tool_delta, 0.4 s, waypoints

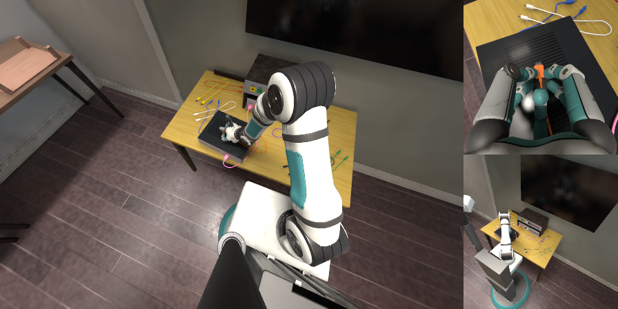R -31 780 511, -46 70 55, 81 58 -6, 26, tips 0 -23 146, 21 -7 147, 12 16 146, 12 -17 93, -19 -6 147. Base. Camera 1637, 0 91 42, 100 0 0

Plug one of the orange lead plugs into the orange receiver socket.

R502498496500500500501t500500500i500500500m500500500r500500501l499499499 B500500500
